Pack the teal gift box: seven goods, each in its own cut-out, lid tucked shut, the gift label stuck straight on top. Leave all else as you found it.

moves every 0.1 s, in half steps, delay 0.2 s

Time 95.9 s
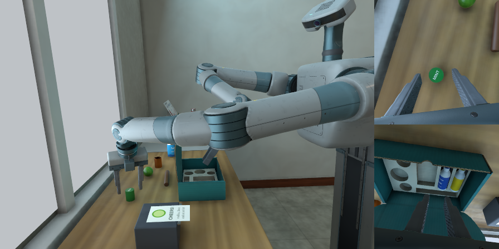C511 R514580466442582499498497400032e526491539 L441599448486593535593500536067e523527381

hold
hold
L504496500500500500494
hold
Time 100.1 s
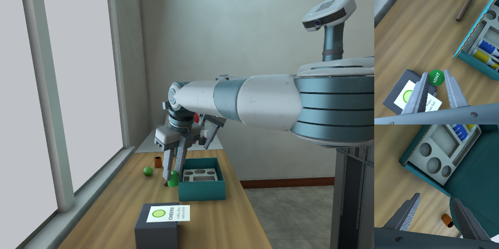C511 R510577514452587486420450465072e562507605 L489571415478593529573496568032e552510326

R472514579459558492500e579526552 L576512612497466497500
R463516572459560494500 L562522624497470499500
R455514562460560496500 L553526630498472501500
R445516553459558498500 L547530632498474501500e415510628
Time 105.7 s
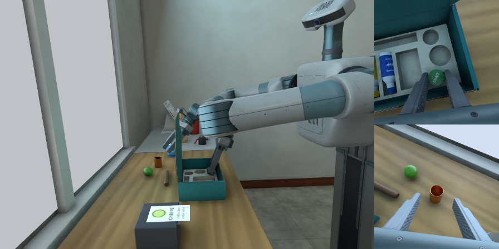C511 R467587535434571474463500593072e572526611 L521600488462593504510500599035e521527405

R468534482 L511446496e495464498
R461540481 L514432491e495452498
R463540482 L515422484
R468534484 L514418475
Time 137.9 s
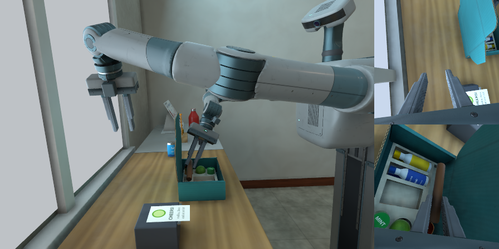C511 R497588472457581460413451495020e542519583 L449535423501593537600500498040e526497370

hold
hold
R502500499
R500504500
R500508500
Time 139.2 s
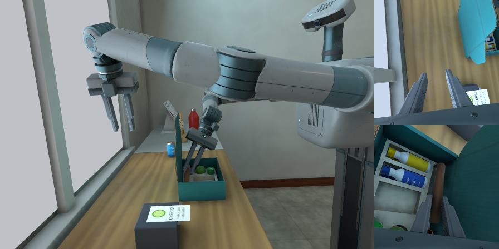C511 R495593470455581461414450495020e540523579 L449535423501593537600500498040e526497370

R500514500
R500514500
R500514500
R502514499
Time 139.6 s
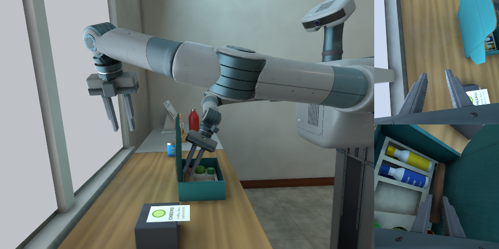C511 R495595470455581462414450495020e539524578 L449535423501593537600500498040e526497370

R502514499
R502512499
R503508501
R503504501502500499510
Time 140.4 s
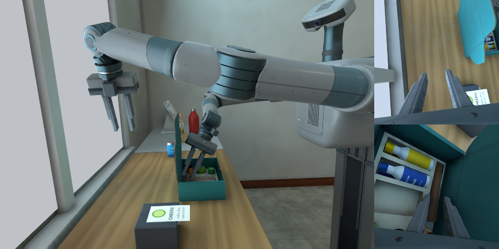C511 R495598470455581462414450495028e539526578 L449535423501593537600500498040e526497370

hold
hold
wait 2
R499500498
R499498496
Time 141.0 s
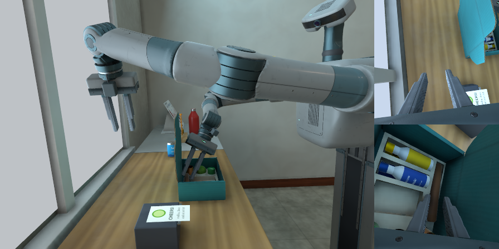C511 R495598470455581461414450495028e540527578 L449535423501593537600500498040e526497370

R498498494
hold
R500498496
hold
R507496497
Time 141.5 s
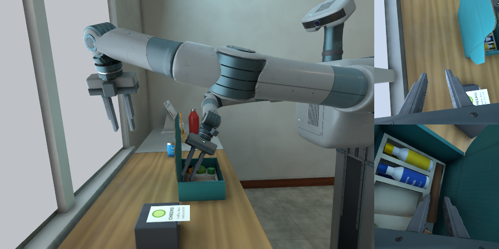C511 R494598470455581461414450495029e539527578 L449535423501593537600500498040e526497370

R512496498
R514496497
hold
hold
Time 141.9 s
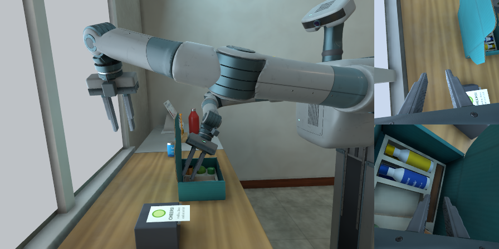C511 R495598469455581461414450495028e539527577 L449535423501593537600500498040e526497370

R503498501
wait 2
R506478504
R512456510
R520432518500504500500
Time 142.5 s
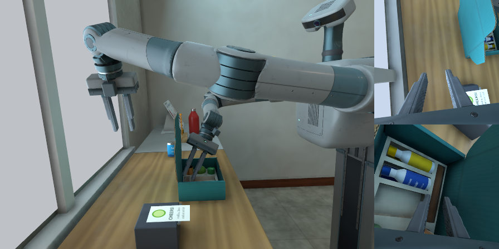C511 R496598469455581461414450495028e539527577 L449535423501593537600500498040e526497370

R529422532497510497500e516450532
R535428559491522493500e536458555
R544444590487534488500e557470579
R547456615484542485500
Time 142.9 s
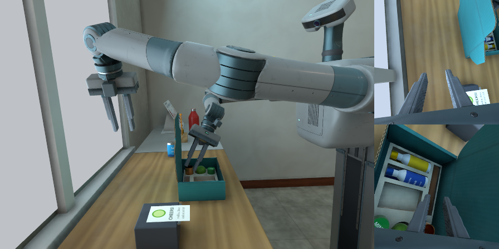C511 R499588473454581462413450499028e540522580 L449535423501593537600500498040e526497370

R546462628483544483500
R540466636483546483500
R535468639481548484540e614484600
R524474643480550486540
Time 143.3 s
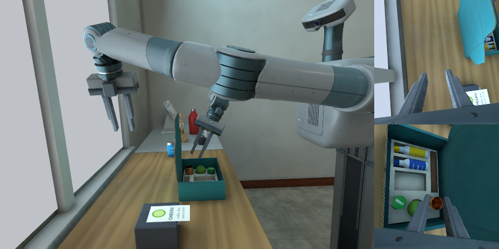C511 R506580494453581466412460526028e556518599 L449535423501593537600500498040e526497370

R511478643479552489540
R495488645478554493522
R482498646478556498500e619502562
R469508644477558502500
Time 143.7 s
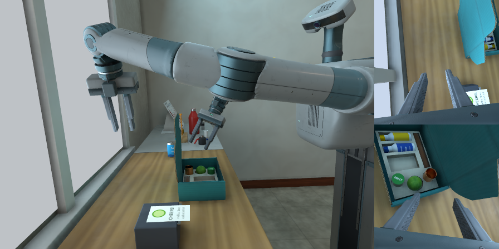C511 R509576514450581469419469551085e572516612 L449535423501593537600500498040e526498371

R456516640475558507500
R449526639474558510500
R446530636473556514500
R444534634470554518500
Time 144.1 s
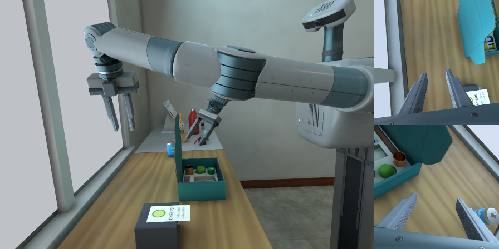C511 R503578537440577476440478577086e591517621 L449535423501593537600500498040e526497371

R447538631470550522500
R452536623470546522500
R460534609474540521500
R471526583478532517500
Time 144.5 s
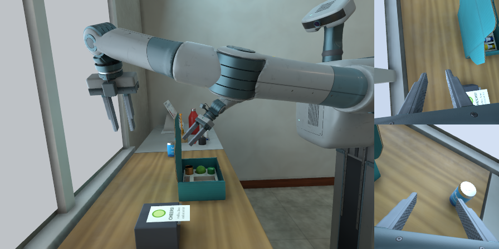C511 R494584559428567484468488594086e603521625 L449535423501593537600500498040e526497371

R481518558483524513500
R490508531488514509500
R497502514
R500498504499502503500
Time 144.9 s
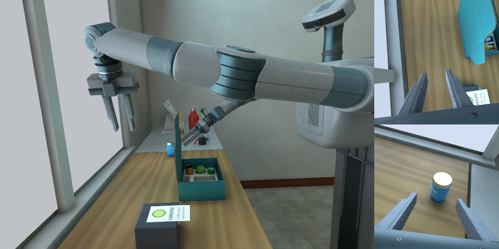C511 R488589572420559489486499599086e609523626 L449535423501593537600500498040e526497371

hold
hold
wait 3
R500496496
hold
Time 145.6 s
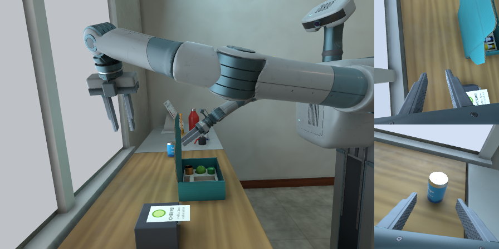C511 R488589574419557490487500599086e610523626 L449535423501593537600500498040e526497371

hold
R503498497
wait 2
R489506498e476502494
R474516495
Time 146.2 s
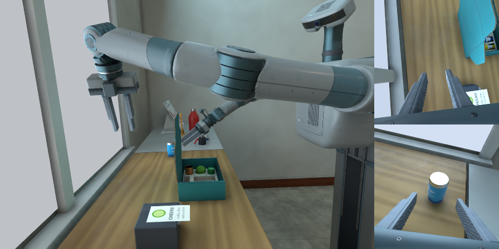C511 R488589573419557490487500599086e610523626 L449535423501593537600500498040e526497371

R459526494
R452532492
R455530493
R461526493
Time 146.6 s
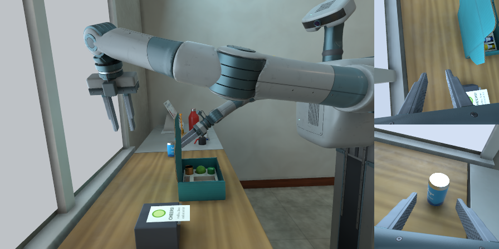C511 R482593573419557490487500599086e604525625 L449535423501593537600500498040e526497371

R468520495
R471518496
R473516495
R475516496
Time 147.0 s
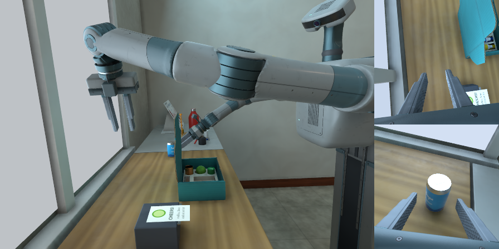C511 R477597572419557490487500599086e599528623 L449535423501593537600500498040e526497370

R483510496
hold
hold
hold
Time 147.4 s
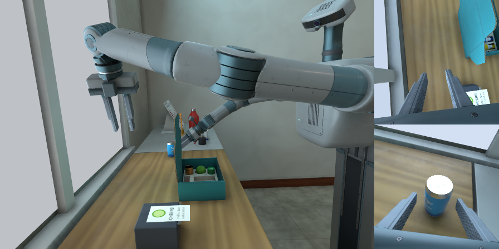C511 R473599572419557490487500599086e595530622 L449535423501593537600500498040e526497370

R503498497500502500495
hold
hold
R501496497500500500495
hold
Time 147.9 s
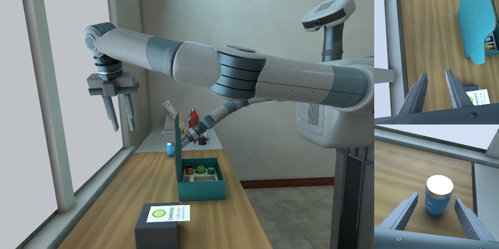C511 R473599572419557490488500599081e595530621 L449535423501593537600500498040e526497370

R502496499500500500495
hold
R502498499500500500495
hold
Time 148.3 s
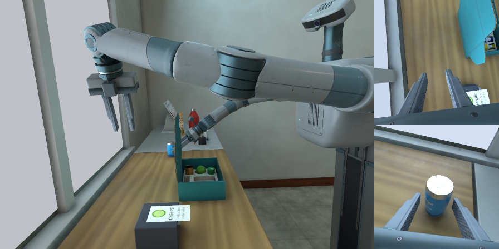C511 R473599571419557490488500599071e595530621 L449535423501593537600500498040e526497370

R501498497501500502495
hold
R503498497500500500495
hold
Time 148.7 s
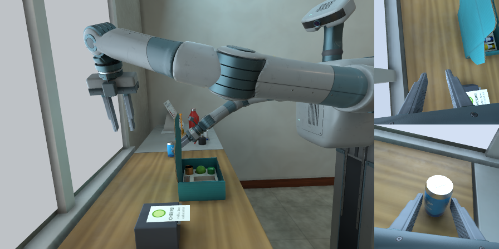C511 R473599572419557490488500599061e595530621 L449535423501593537600500498040e526497370

R502496499500500500495
R502496499
R502496499500500500495
hold
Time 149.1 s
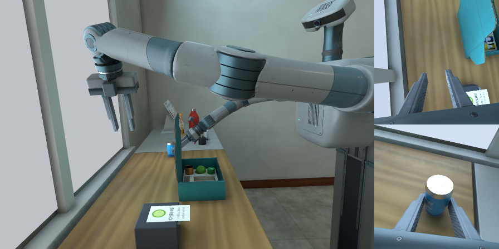C511 R473599572419557490488500599052e595530621 L449535423501593537600500498040e526497370

hold
hold
hold
R506478498
R507460497503498501500
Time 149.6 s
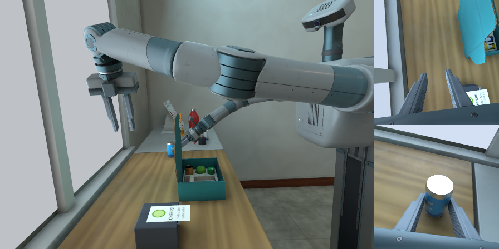C511 R473599572419558490488500599052e595530621 L449535423501593537600500498040e526497370

R509450496513492500500
R513456495525484499500e500470504
R518464491537474497500e494468502
R524472485545466496500e492466501
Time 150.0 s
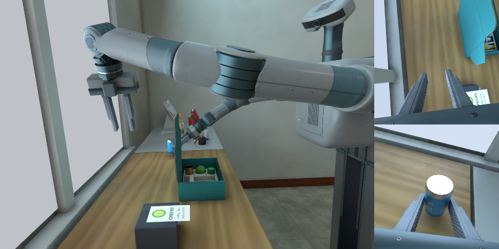C511 R474594572419558490486497599052e596528622 L449535423501593537600500498040e526497370

R533474475550462492500
R541472467553460489500
R550466456555458486500
R555462447554456484500
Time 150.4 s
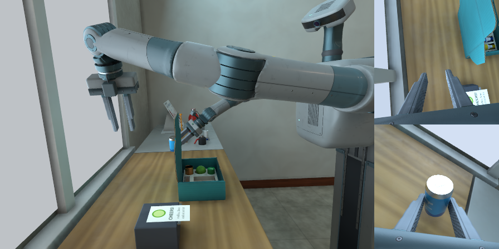C511 R477590569423563491468473591052e596523623 L449535423501593537600500498040e526497370

R559460440551454483500
R560458433549452484500
R561460424548452484500
R560460415548450484500
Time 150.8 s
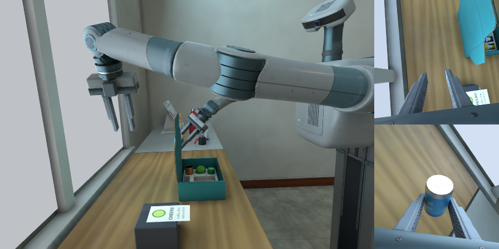C511 R486584561430572493445453569052e594518623 L449535423501593537600500498040e526497370

R555460409546448485500e432462472 Le497502510
R553462403546448485500
R548464399544446488500
R545468393543446488500
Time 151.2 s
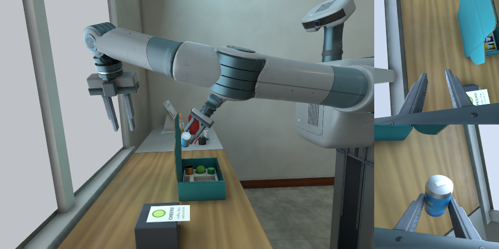C511 R495578548439579495425444537052e588513620 L449535423501593537600500498040e526497371

R540472389541444491500e396454434
R536478386540444493500
R532484386542442497500
R529490384540442498500
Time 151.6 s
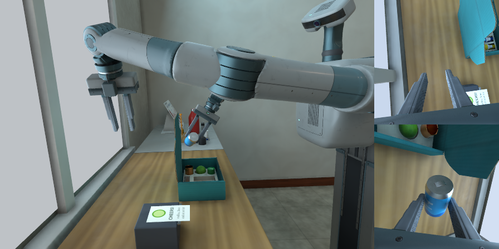C511 R502574531445583497417445499052e574506613 L449535423501593537600500498040e526497371

R524494382540442500500e390462396
R522498381539442502500e394464388
R520504382540442504500e398464376
R519512386538442505500e408472374
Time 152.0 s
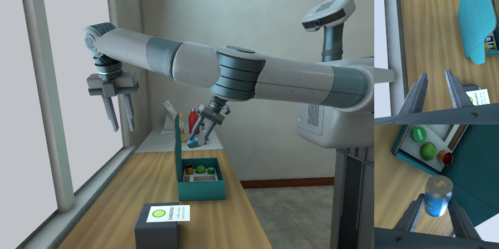C511 R506573513447585498423451460052e556500598 L449535423501593537600500498040e526497370

R518518389538442505500
R516524394538444505500
R515530398539444507500
R514536407541444506500
